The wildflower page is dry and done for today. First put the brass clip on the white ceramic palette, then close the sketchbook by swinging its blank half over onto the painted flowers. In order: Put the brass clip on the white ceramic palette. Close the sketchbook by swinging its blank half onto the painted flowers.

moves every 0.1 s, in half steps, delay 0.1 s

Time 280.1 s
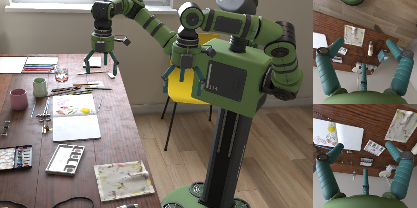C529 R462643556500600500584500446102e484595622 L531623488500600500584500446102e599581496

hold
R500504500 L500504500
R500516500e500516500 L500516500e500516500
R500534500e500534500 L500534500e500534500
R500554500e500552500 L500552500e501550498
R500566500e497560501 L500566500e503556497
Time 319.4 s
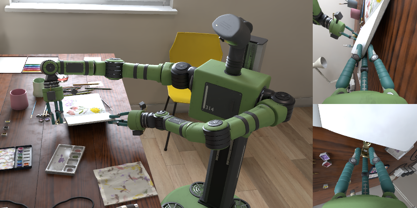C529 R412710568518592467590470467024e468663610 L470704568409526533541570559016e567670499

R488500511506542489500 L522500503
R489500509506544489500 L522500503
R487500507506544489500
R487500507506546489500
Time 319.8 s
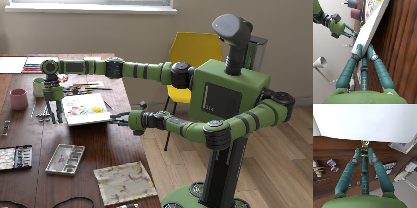C529 R412710569519592466578465447020e468662610 L471704568409526533541570559016e568670498

R487500507506546487500
R487498507508548488500
R487500508508548488500
R486500510508550488500
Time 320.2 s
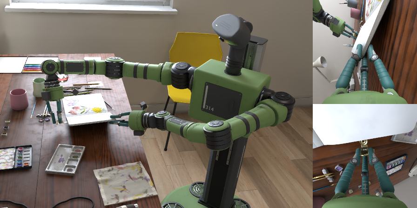C529 R412710570519592466560461430020e468663611 L471704567409526533541570559016e568670498

R486502512508550488500
R485502514508552488500
R487502515508552488500
R487502515508552488500
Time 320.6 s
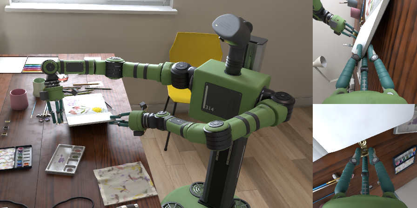C529 R412711571520592465541460418022e468663611 L471704567409526532541569559016e568670498

R487502515508548488500
R488500513507544490500
R489498509507536492500
hold
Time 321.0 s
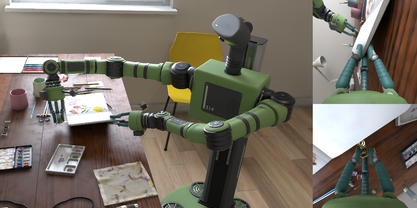C529 R412711573519592464522461411023e468663614 L471704567409526533541569559016e568670498

hold
hold
hold
hold
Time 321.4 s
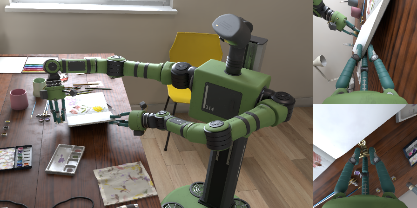C529 R412711574517592465516462409027e469663615 L471704566409526532541568561017e568670498

hold
hold
hold
hold
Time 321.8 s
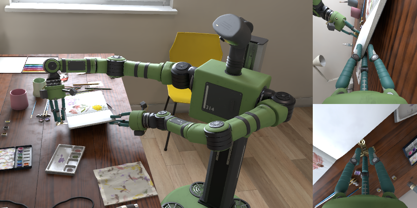C529 R413710573518592464513462409022e469663614 L472704567409526532541568561018e568670498

R498502499500500500500 L498502499500500500500
hold
hold
L501500498
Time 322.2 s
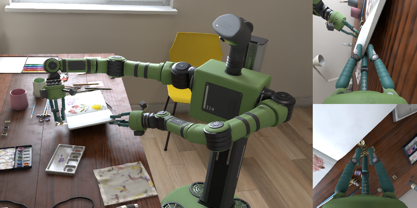C529 R413710573518591463512461409021e469663615 L472704567409526532541567562017e568671498

hold
R498506499
hold
hold
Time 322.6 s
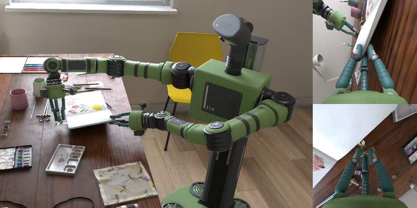C529 R413709573518591463512461409021e469662615 L471704567409526532541566563017e568671498

hold
hold
hold
hold
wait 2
